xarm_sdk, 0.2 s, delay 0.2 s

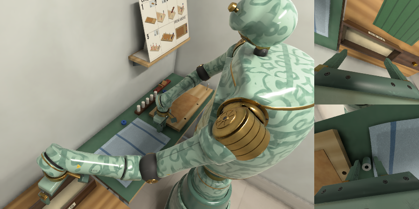R 344 -126 17, -1 0 -100, 21 98 0, 41. L 530 419 180, 26 -1 -97, 0 100 -1, 110. Base. Camera 125 608 882, 24 -70 -67, -92 -38 6
right.set_servo_cartesian([344.2, -126.4, 16.6, -179.8, -0.3, 167.8])
right.set_gripper_position(316)
left.set_servo_cartesian([530.0, 418.6, 179.6, -179.6, 14.9, -180.0])
left.set_gripper_position(850)
base.move(0.0, 0.0, 0.0)

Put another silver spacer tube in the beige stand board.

right.set_servo_cartesian([344.7, -126.2, 16.2, -179.8, -0.3, 167.8])
right.set_gripper_position(7)
left.set_servo_cartesian([529.8, 418.4, 179.6, -179.6, 14.8, -180.0])
base.move(-0.1, -0.2, 0.0)
